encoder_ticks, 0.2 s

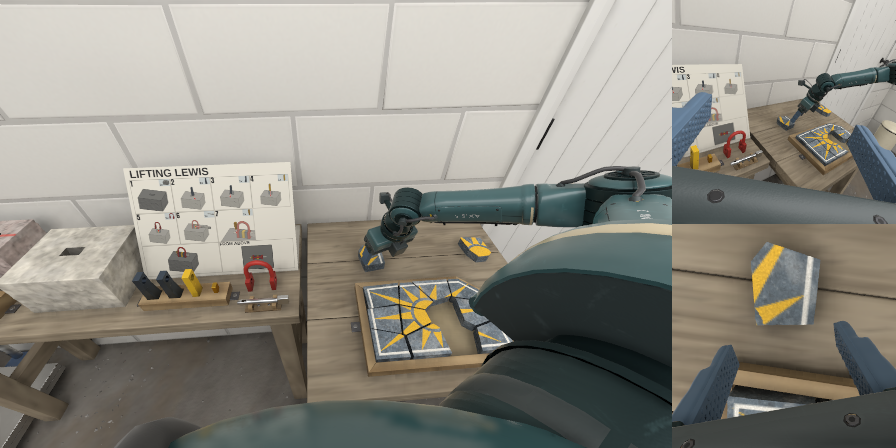R joints 51 73 -76 105 -120 58 46, 440 -392 845, 28 -4 -96, -12 -99 1, 78. L joints 11 38 38 125 -60 87 -26, 344 265 1223, 37 -93 -9, -93 -37 4, 110. Torso joints 441. Base. Head -32 42. Camera 100 -44 1376, 63 -39 -67, -53 -85 0
2627,2884,1182,3242,683,2708,2570,78,2175,2479,2479,3472,1367,3033,1753,110,441,0,0,2048,1685,2526

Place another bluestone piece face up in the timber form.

2615,2834,1189,3183,616,2703,2681,78,2175,2479,2480,3472,1368,3033,1753,110,441,0,0,2048,1687,2526
